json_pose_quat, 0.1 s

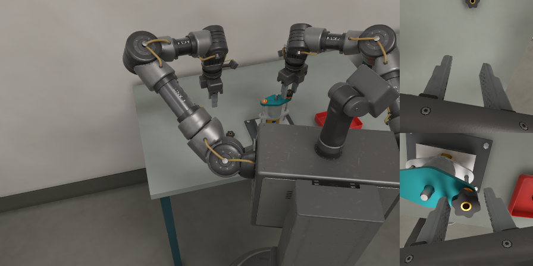R 530 49 195, 0 0 -100, 69 -72 0, 45. L 423 335 232, 0 0 -100, -94 -35 0, 38. Base. Camera -578 223 1172, 66 11 -74, 12 -99 -4
{"right": {"position": [0.530, 0.049, 0.195], "rotation": [0.002, -0.928, -0.374, 0.001], "gripper": 0.045}, "left": {"position": [0.423, 0.335, 0.232], "rotation": [0.000, 0.820, -0.572, 0.002], "gripper": 0.038}, "base": [0.000, 0.000, 0.000]}

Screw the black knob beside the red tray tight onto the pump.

{"right": {"position": [0.529, 0.050, 0.195], "rotation": [-0.002, -0.993, -0.121, 0.000]}, "left": {"position": [0.423, 0.335, 0.233]}}
